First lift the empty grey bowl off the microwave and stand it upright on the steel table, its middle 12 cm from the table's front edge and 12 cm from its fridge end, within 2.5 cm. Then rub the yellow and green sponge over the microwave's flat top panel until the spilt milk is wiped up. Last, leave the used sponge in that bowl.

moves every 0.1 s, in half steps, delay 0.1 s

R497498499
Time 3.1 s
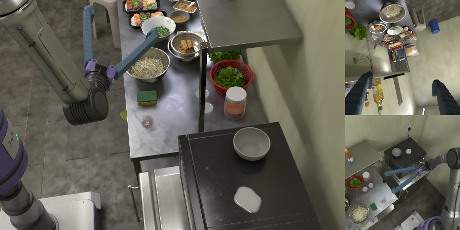C551 R453693503511514598407465516190e395580417

R503498489493498493500
R512498474484494482500
R520498457471490469500
R530500439458486460500
R535502428453484454500
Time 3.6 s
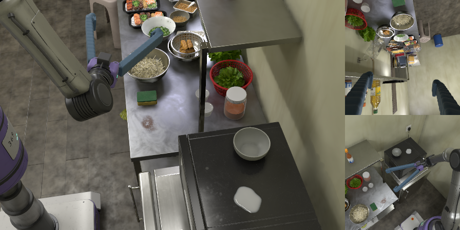C551 R457694495509531595401489513190e386574419

R541502422450484454500
R546504422448482455500
R549504420447480457500
R551506416446480458500
R556508408446478458500
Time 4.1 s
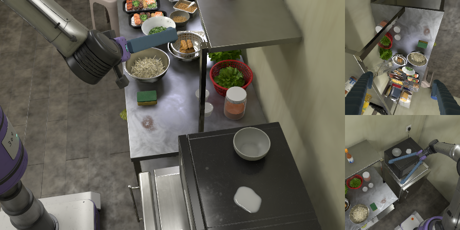C551 R470696473513566574406531488190e372565427

R561510405445476461500
R569512403444476464500
R578516402444474467500
R579520404445472468500
R584524405446470470500
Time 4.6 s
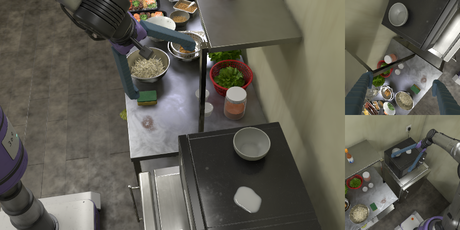C551 R490700448523588542428544447190e370563432

R589528409448470473500
R593534418451470479500
R598542427454470479500
R603550438457470480500
R603554450459470483500
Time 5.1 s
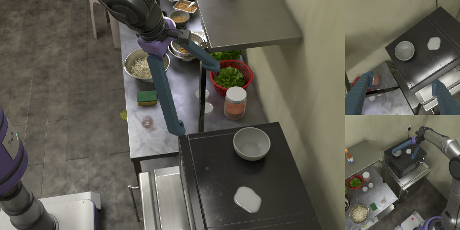C551 R516711427533594513457527414190e383569434

R604560466463470486500
R606568481465470486500
R599570497471472487500
R585562511478476490500
R563550515483482492500
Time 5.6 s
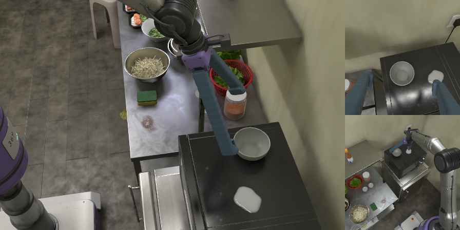C551 R543728423539592498484504401190e404583437

R545538515490488492500
R524522511496494493500
R506510506
hold
hold
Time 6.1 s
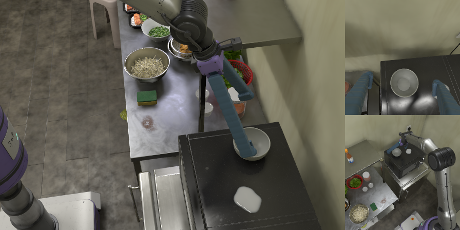C551 R550734425542591496490500400190e409587439

hold
hold
R496496500
R496494500
R496494500
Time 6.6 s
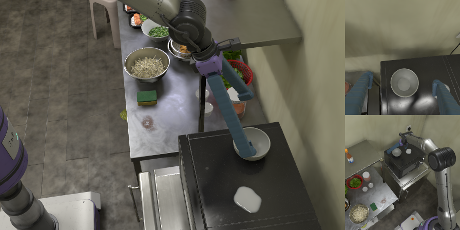C551 R549733425542590496490500400190e408587439

hold
hold
R497502499500500500488
R502526496
R509554492500500500481
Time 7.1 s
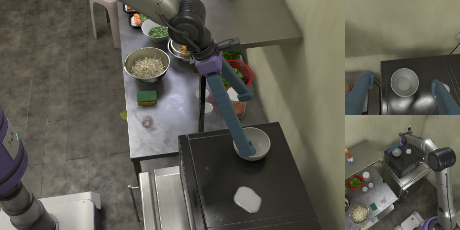C551 R549736425542591496490500400178e409588439

R515570490
R514568492500502500490
R510560494
R508552495
R504530495
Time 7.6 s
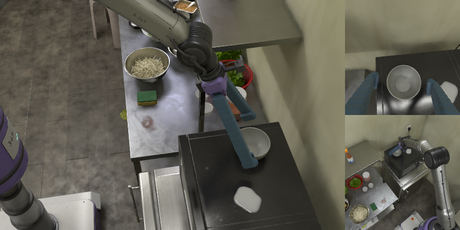C551 R553754423541591496489500401156e419597437

hold
hold
hold
R500498500
R500498500500500500460
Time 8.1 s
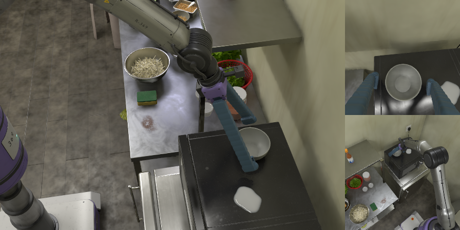C551 R554755422542591496489500401156e419598437

R498496501500500500460
R496496500500500500460
R497496499500500500460
R497496499500500500460
R497496499500500500490
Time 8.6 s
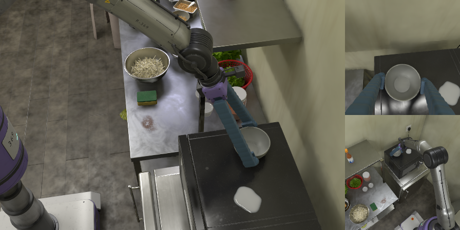C551 R553755423542591496489500401115e419598437

R497482502500500500490
R496456505500500500490
R490434511
R485430517500498500500
R486446516
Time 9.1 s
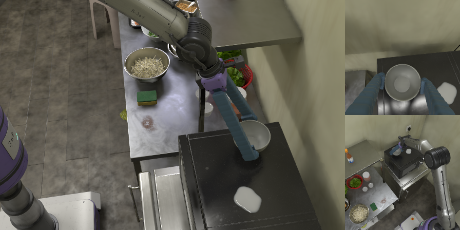C551 R552744425542591496490500401115e414592438

hold
R498494501
hold
hold
hold
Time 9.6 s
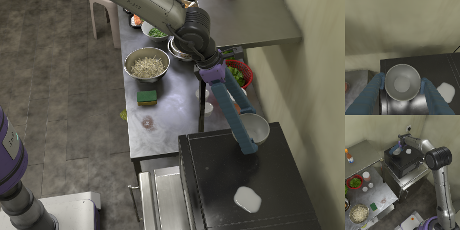C551 R551742426542591496490500400115e413591439

R499494498
R499494498
hold
hold
hold
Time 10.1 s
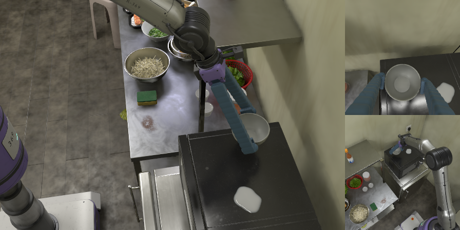C551 R551741426542591496490500400115e413591439

hold
R471494511500498500500
R442494524
R413492535499496498500
R401492541
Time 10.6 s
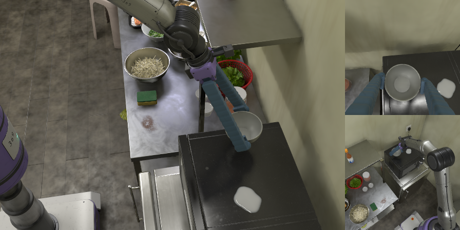C551 R541741430544590496492500400115e405584441

R398494545500496504500
R398496545501494506500
R400496544501494506500
R397494543501494506500
R397494543500494504500
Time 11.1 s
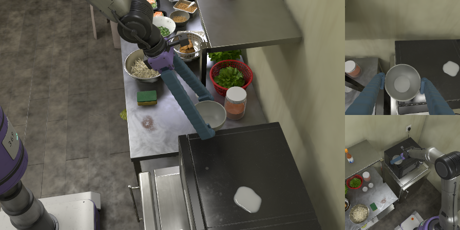C551 R514740441544590498496500400115e387571446

R399494542500494504500
R399494542500494504500
R400496544501492506500
R401500545502492503500
R404504550502492503500
